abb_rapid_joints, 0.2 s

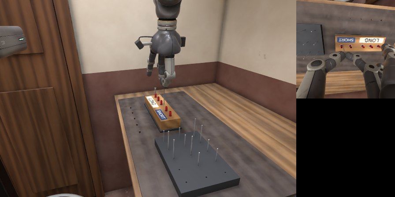R joints 15 43 12 101 -13 43 -104, 613 -19 204, 0 12 -99, 3 99 12, 0, tips 0 -13 176, 30 99 175, 0 9 178, -30 100 174. Torso joints 924. Camera 399 -584 397, 24 89 -40, 96 -27 -3
MoveAbsJ [14.6,42.8,12.0,101.2,-13.3,43.3,-103.7], vmax, fine, tool0;
g_MoveTo 0.0;
Set_thumb [0.0,-12.5,175.6];
Set_index [30.3,98.5,175.1];
Set_middle [0.0,8.5,178.2];
Set_ring [-30.3,100.4,174.4];
Set_torso [924.0];

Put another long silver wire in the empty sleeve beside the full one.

MoveAbsJ [8.6,44.1,10.9,99.7,-12.0,42.5,-99.5], vmax, fine, tool0;
g_MoveTo 0.4;
Set_thumb [0.0,-5.1,173.0];
Set_index [30.3,97.7,175.2];
Set_middle [0.0,-2.5,173.2];
Set_ring [-30.3,100.0,174.6];
